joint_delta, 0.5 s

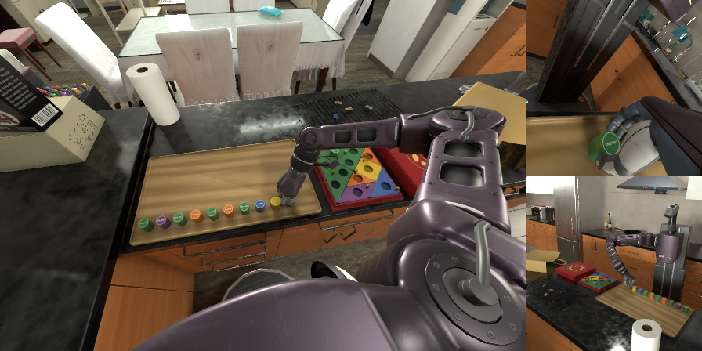R joints 85 63 -111 112 118 -63 -92, 334 -188 39, 0 0 -100, -59 81 0, 28, tips 13 18 105, 20 58 105, 5 59 105, -8 34 55, -18 33 50. Torso joints 667. Base. Head -19 56. Camera 118 -26 546, 53 -18 -83, -32 -95 0

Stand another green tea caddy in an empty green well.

R500500500500500500501483t501513497i499495498m500495498r500500497l500500498 B500500500
